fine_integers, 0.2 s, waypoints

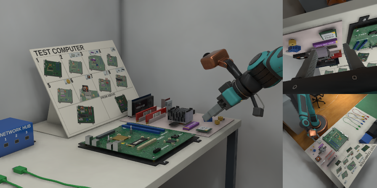R 683 -13 60, 63 36 -69, -50 87 0, 56. Camera -272 720 388, 87 -45 -22, -46 -89 -1
68252,-1282,5967,-6016,22722,2588,5649

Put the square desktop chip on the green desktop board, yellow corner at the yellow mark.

69677,-197,4013,-6018,22717,2592,5649
